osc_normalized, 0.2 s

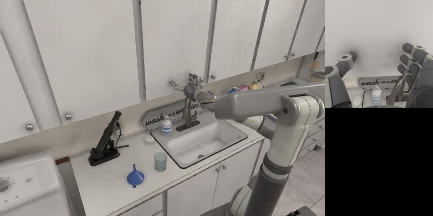R 801 -93 572, 100 4 2, 4 -100 0, 105, tips 0 -65 176, 30 63 178, 0 63 178, -30 63 178. Camera -237 467 1096, 79 -32 -52, -38 -92 -1

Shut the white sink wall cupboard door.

[-0.058, -0.011, -0.002, 0.000, 0.000, 0.000, -0.38, 0.000, 0.000, 0.000, 0.000, 0.000, 0.000, 0.000, 0.000, 0.000, 0.000, 0.000, 0.000]
